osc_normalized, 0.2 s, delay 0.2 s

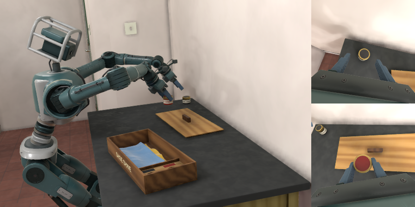R 559 -102 140, 56 19 -81, 33 -95 0, 48. L 723 242 110, 59 0 -81, 0 -100 0, 75. Base. Camera 133 -1875 605, 19 95 -26, 97 -22 -8

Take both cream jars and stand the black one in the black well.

[0.000, 0.000, 0.000, 0.000, 0.000, 0.000, 0.31, 0.000, 0.000, 0.000, 0.000, 0.000, 0.000, -0.36, 0.002, 0.002, -0.001]
